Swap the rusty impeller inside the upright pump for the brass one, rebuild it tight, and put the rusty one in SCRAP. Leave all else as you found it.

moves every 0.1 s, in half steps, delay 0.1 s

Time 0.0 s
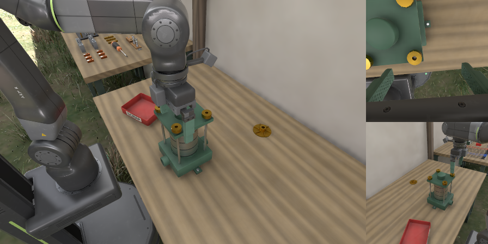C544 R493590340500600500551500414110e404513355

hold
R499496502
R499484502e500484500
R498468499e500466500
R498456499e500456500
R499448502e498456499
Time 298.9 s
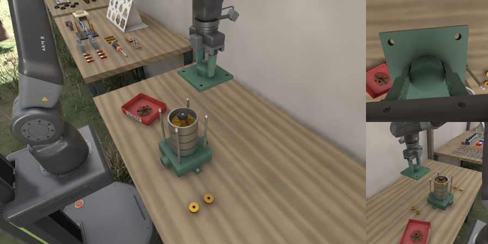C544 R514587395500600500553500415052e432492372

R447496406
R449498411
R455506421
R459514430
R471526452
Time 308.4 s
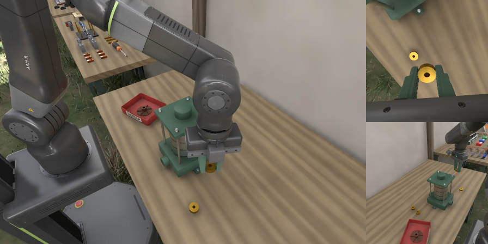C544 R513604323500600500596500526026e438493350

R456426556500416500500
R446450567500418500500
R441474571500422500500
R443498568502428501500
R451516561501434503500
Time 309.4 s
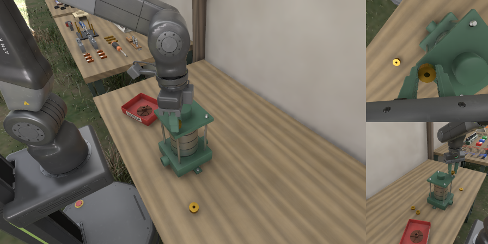C544 R493597346500600500515500599026e417487357

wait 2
R497500501
R497504501
R497508501
R500510500
R500510500
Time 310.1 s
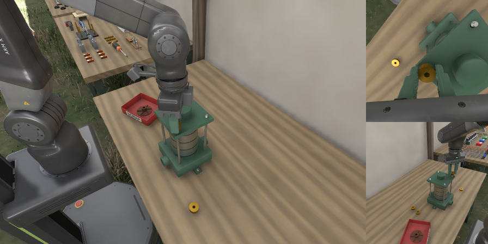C544 R493599346500600500515500599026e418487357

R498508499
hold
hold
R497502501500548500500
R497502501500598500500
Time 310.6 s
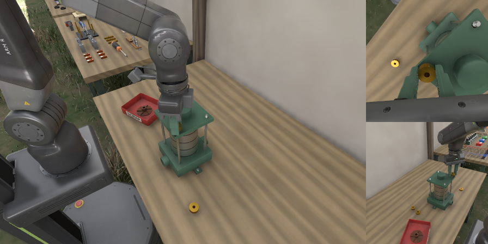C544 R493600346500600500519500598026e419487357

R500502500500618500500
R500502500500622500500
R500502500500622500500
R500502500500622500500
R498502499500622500500
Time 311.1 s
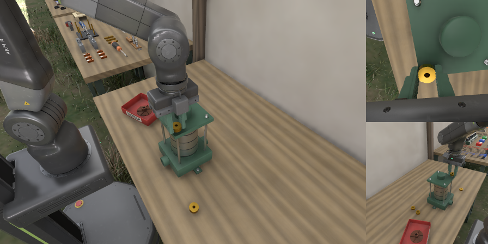C544 R493600346500600500592500539025e419487357

R498502499500622500500
R498502499500622500500
R498502499500622500500
R498502499500622500500
R497502501500622500500
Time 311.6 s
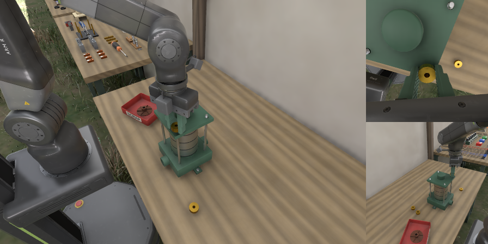C544 R493600346500600500567500426025e419487357

R497502501500622500500
R497502501500622500500
R497502501500622500500
R497502501502622501500
R497502501500622500500
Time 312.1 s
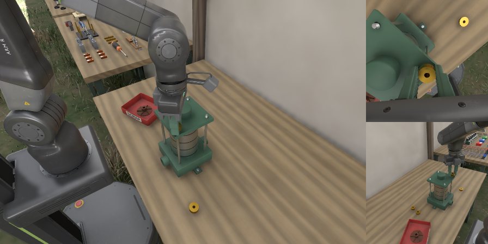C544 R493600346500600500462500407025e419487357

R497502501500622500500
R497502501500622500500
R499502502500622500500
R499502502500622500500
R499502502500622500500
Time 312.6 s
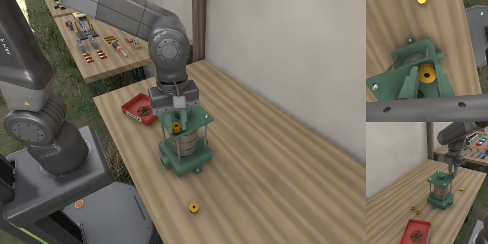C544 R493600346500600500402500483025e419487357

R499502502500620500500
R499502502500622500500
R499502502500622500500
R499502502500614500512
R499502502500572500500
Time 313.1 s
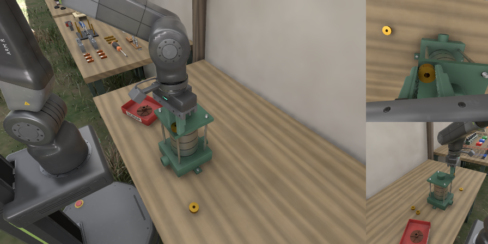C544 R493600346500600500450500587025e419487357

R499502502500528500500
hold
hold
hold
hold
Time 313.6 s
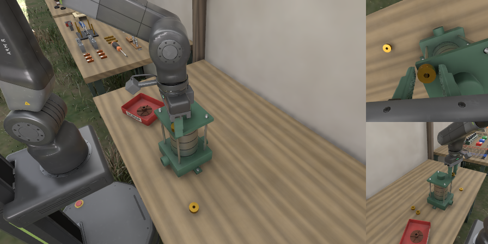C544 R493600347500600500470500595037e419487357

hold
R498500499500450500500
R498500499501400498500
R500498500501382498500
R499498502500380500500
R497498501500380500500
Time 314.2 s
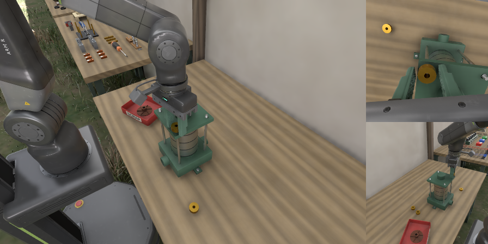C544 R493600346500600500416500554037e419487357

R498500499500380500500
R498500499500380500500
R499498502500380500500
R499498502500380500500
R498498499500380500500
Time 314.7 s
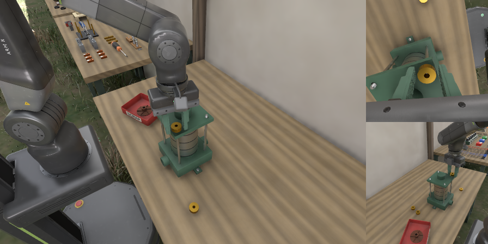C544 R493600346500600500415500448037e419487357

R498500499500380500500
R499500502500380500500
R499500502500378500500
R500498500500378500500
R498498499500380500500
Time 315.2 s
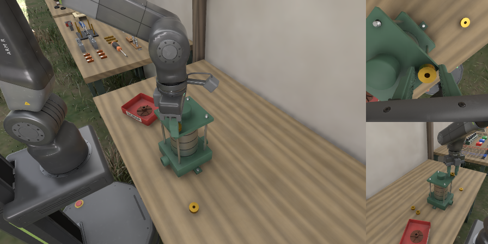C544 R493600346500600500499500400037e419487357

R497500501500380500500
R497500501500380500500
R500498500500380500500
R500498500500380500500
R499500502501380498500
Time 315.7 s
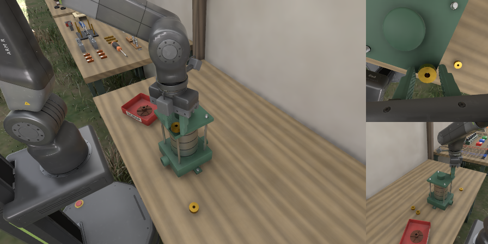C544 R493600346500600500590500456037e419487357

R497500501501380498500
R498498499500380500500
R498498499500380500500
R499500502500380500500
R499500502500380500500
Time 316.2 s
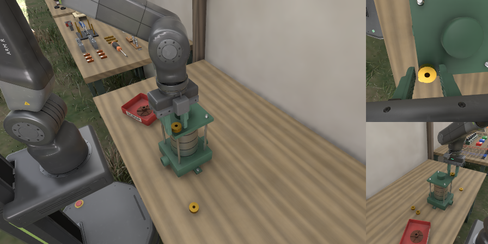C544 R493600346500600500572500570037e419487357

R500498500500388500463
R498498499501430498500
R497500501501474498500
hold
R500498500
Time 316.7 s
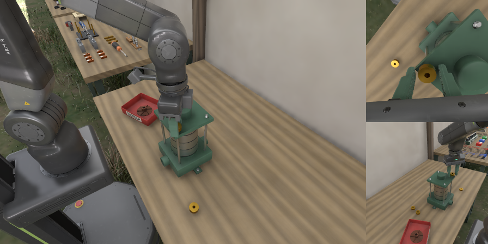C544 R493600346500600500514500599029e419487357

R500498500
hold
hold
R500498500500550500500
R500498500500600500500
R500498500500620500500
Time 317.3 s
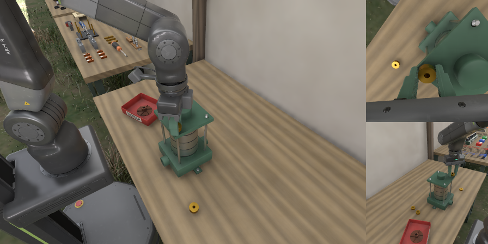C544 R493600346500600500538500592027e419487357

R500498500500620500500
R500498500500620500500
R498498499500620500500
R498498499500620500500
R498498499500620500500
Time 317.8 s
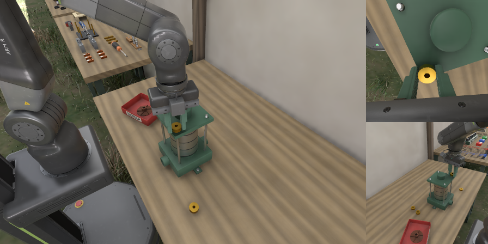C544 R493600347500600500600500506027e419487357

R498498499500620500500
R498498499500620500500
R498498499500622500500
R498498499500622500500
R497498501500620500500
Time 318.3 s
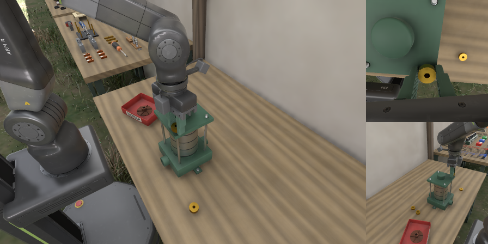C544 R493600346500600500548500412027e419487357

R497498501500620500500
R497498501500620500500
R497498501500620500500
R497498501501620498500
R497498501501620498500
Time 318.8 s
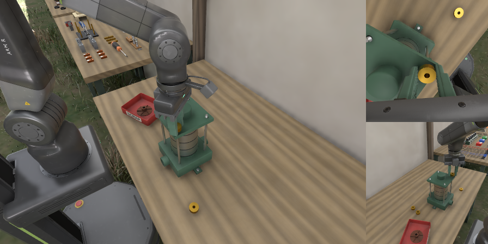C544 R493600346500600500452500412027e419487357

R497498501500620500500
R497498501500620500500
R497498501500620500500
R499498502500622500500
R499498502500622500500
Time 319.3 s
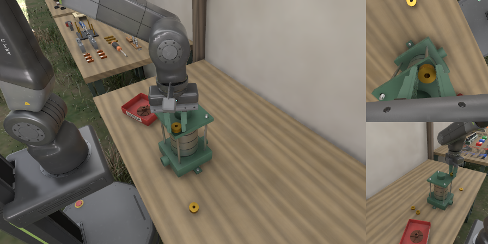C544 R493600346500600500400500505027e419487357

R499498502500620500500
R499498502500620500500
R499498502500612500510
R499498502500570500500
R499498502500526500500
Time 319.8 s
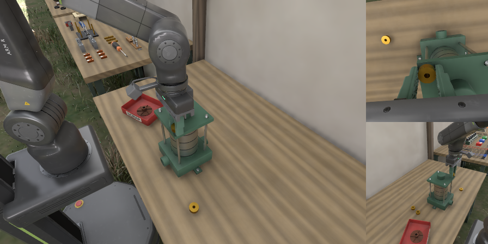C544 R493600346500600500459500591027e419487357

hold
hold
hold
R498500499
hold
hold
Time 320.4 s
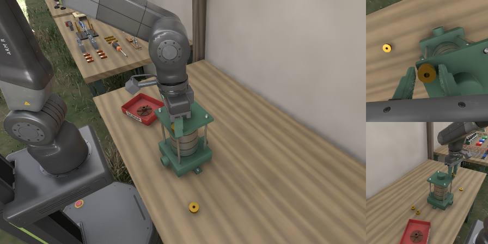C544 R493600346500600500470500595037e419487357

hold
R499500502500450500500
R499500502500400500500
R500498500500382500500
R498498499501380498500
R498500499501380498500
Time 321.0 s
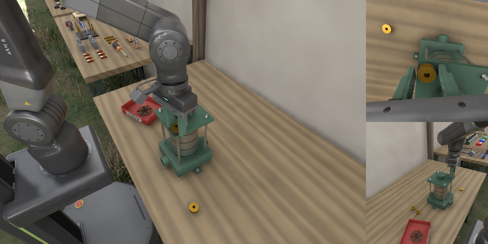C544 R493600346500600500416500554037e419487357

R497500501500380500500
R499500502500380500500
R499498502500380500500
R498498499500380500500
R498498499500380500500
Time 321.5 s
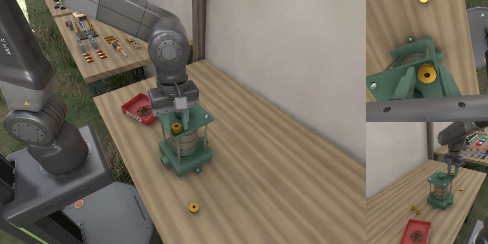C544 R493600346500600500409500458037e419487357

R500500500500380500500
R499500502500380500500
R499500502500380500500
R497498501500380500500
R498498499500380500500
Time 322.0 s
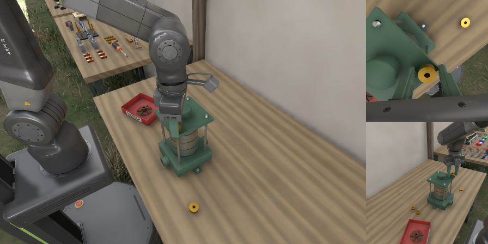C544 R493600346500600500510500400037e419487357

R498500499500380500500
R500500500500380500500
R499500502500380500500
R499498502501380498500
R497498501501380498500
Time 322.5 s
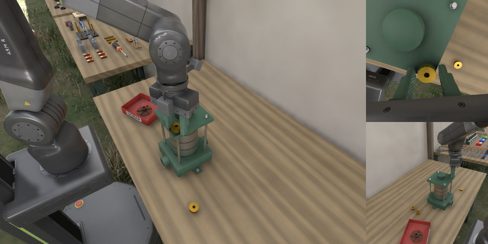C544 R493600346499600500589501455037e419487357

R498500499500380500500
R500500500498378499500
R500500500500378500500
R497498501500380500500
R497498501500380500500
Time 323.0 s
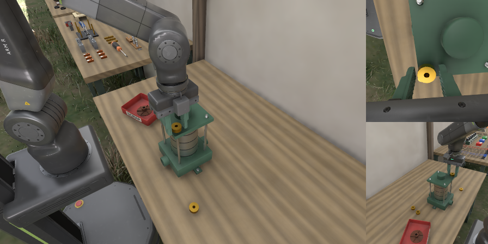C544 R493601346500600500571500570037e419487357

R497498501500388500463
R500500500500430500500
R500500500
R499500502500496500500
hold
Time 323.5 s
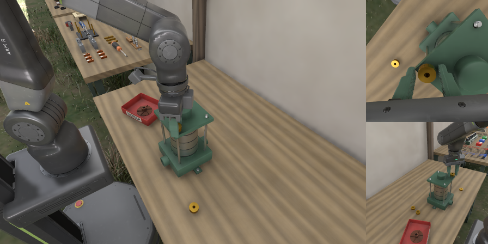C544 R493600346500600500515500599037e419487357

hold
R498498499
hold
hold
hold
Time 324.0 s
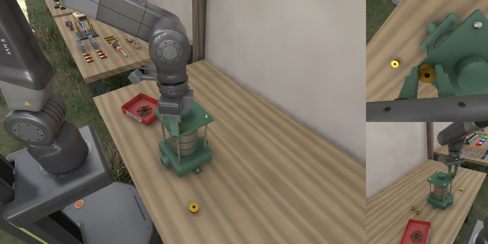C544 R493600346500600500515500599025e419487357

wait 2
R500498500501550498500
R500498500501600498500
R500498500500618500500
R500498500500620500500
R500498500500620500500
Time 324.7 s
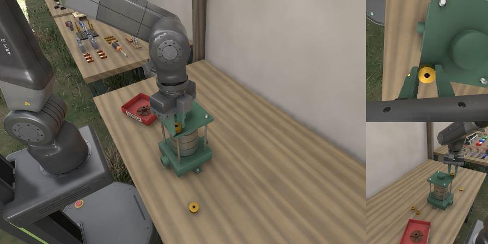C544 R493601346500600500582500558025e419487357

R498498499500620500500
R498498499500620500500
R498498499500620500500
R498498499500620500500
R498498499500622500500
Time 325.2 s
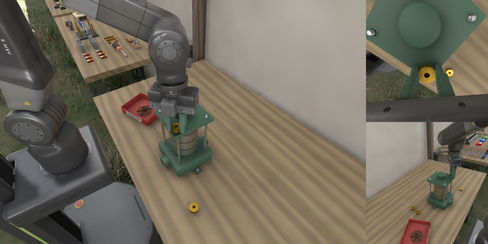C544 R493601346500600500593500462025e419487357

R498498499500622500500
R497498501500620500500
R497498501500620500500
R497500501500620500500
R497500501500620500500
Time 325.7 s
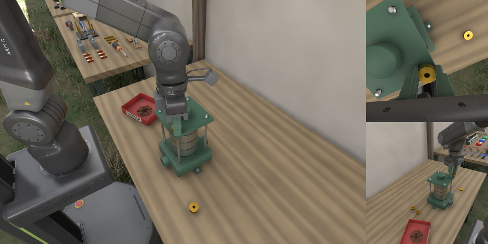C544 R493601346500600500495500400025e419487357

R497500501500620500500
R497500501500620500500
R497500501500620500500
R497500501500620500500
R497500501500620500500
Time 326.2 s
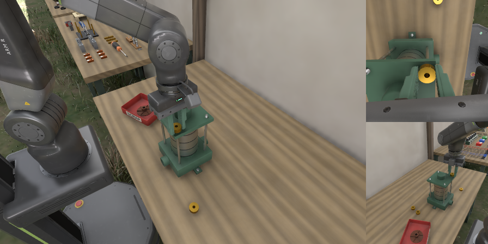C544 R493601346500600500408500461025e419487357

R497500501500620500500
R497500501502622501500
R499500502502622501500
R499500502500620500500
R499500502500620500500
